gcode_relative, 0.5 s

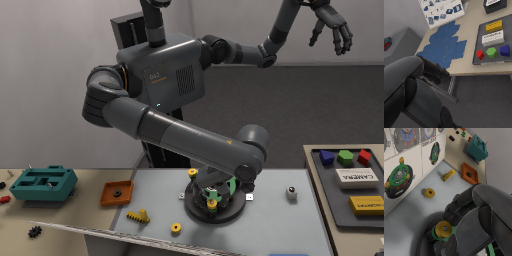R 534 -134 76, 1 2 -100, -71 -70 -2, 36, tips 17 20 123, 26 73 125, 6 73 125, -13 40 66. L 371 504 280, 0 0 -100, -100 0 0, 96, tips 17 13 122, 29 -106 123, 6 -107 125, -18 -107 121. Base. Camera 935 -372 663, -72 37 -58, 53 84 -12

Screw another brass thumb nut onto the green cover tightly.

T1 G91 G1 X-0.1 Y0.4 Z0.7 A-0.6 B0.1 C56.7 S36.9
